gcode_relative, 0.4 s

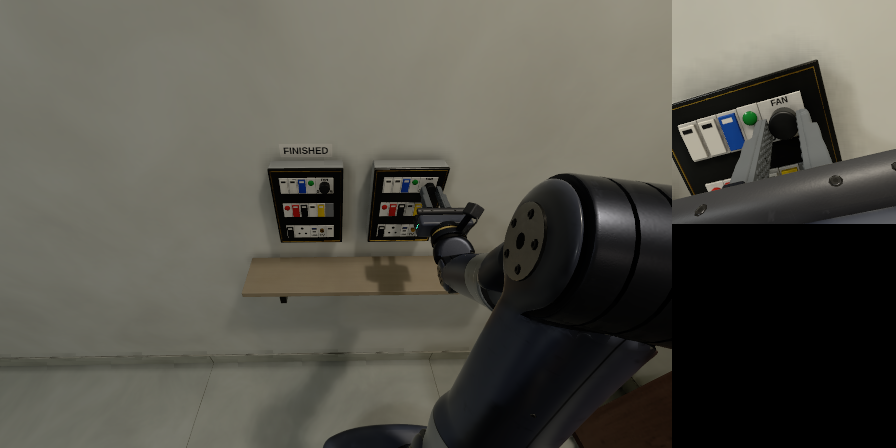R 564 -90 1109, 98 0 17, 0 -100 1, 26. Base. Camera 26 152 1459, 77 -1 -64, -2 -100 0

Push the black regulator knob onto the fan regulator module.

G91 G1 X8.3 Y0.6 Z-0.3 A0.0 B0.0 C0.0 S15.8
